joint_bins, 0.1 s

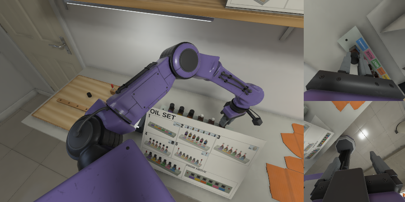R joints 161 76 58 130 1 -140 109, 309 -279 1242, 0 0 -100, 0 -100 0, 94. L joints 112 8 37 69 -25 -69 127, 597 111 964, 0 0 -100, -95 31 0, 24. Torso joints 826. Base. Head 53 50. Camera 95 61 1538, 39 51 -77, 80 -60 0

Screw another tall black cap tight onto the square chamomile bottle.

128 128 128 128 128 128 128 255 124 132 136 128 119 124 89 39 128 128 128 128 128 128
